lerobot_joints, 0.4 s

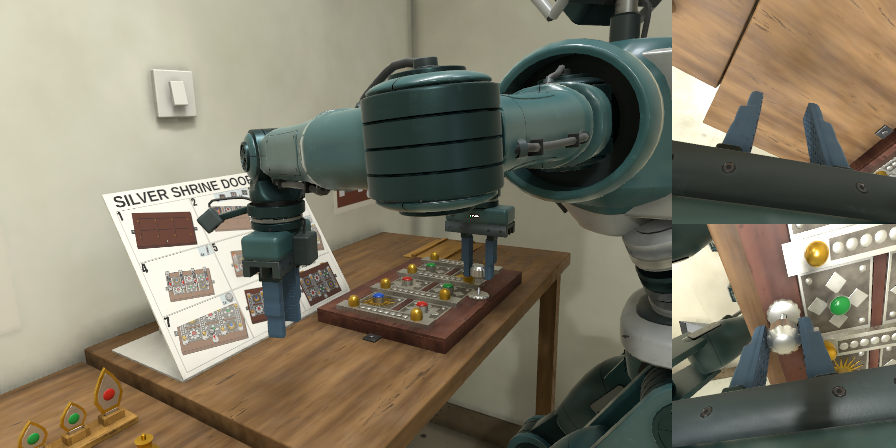R joints 90 11 -102 129 -98 81 -152, 237 -1 77, 0 0 -100, 100 1 0, 29. L joints 85 92 -90 121 -92 86 -131, 330 410 113, 0 0 -100, 34 -94 0, 40. Torso joints 346. Base. Camera -88 834 359, 60 -77 -21, -80 -60 -5
{"right_j1.pos": 89.7, "right_j2.pos": 11.4, "right_j3.pos": -101.9, "right_j4.pos": 128.7, "right_j5.pos": -97.9, "right_j6.pos": 81.1, "right_j7.pos": -152.3, "right_grip.pos": 26, "left_j1.pos": 85.4, "left_j2.pos": 92.0, "left_j3.pos": -89.5, "left_j4.pos": 121.1, "left_j5.pos": -91.9, "left_j6.pos": 86.3, "left_j7.pos": -130.6, "left_grip.pos": 37, "t1.pos": 346.4, "forward.pos": 0.0, "left.pos": 0.0, "turn_left.pos": 0.0}

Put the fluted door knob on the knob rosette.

{"right_j1.pos": 88.7, "right_j2.pos": 11.0, "right_j3.pos": -103.2, "right_j4.pos": 128.2, "right_j5.pos": -99.5, "right_j6.pos": 80.5, "right_j7.pos": -152.1, "right_grip.pos": 1, "left_j1.pos": 85.4, "left_j2.pos": 92.0, "left_j3.pos": -89.5, "left_j4.pos": 121.1, "left_j5.pos": -91.9, "left_j6.pos": 86.4, "left_j7.pos": -130.6, "left_grip.pos": 37, "t1.pos": 346.4, "forward.pos": -0.2, "left.pos": 0.1, "turn_left.pos": 0.0}
